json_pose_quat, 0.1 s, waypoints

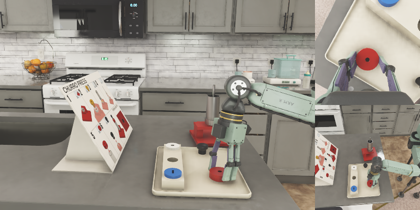R 631 433 30, 12 12 -98, 70 -71 0, 58. Base. Camera 643 1209 400, 22 -95 -23, -97 -23 1
{"arm": {"position": [0.631, 0.433, 0.030], "rotation": [0.033, -0.922, -0.377, -0.081], "gripper": 0.058}, "base": [0.000, 0.000, 0.000]}

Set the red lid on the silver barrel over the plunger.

{"arm": {"position": [0.633, 0.425, 0.066], "rotation": [0.033, -0.921, -0.380, -0.082], "gripper": 0.049}}
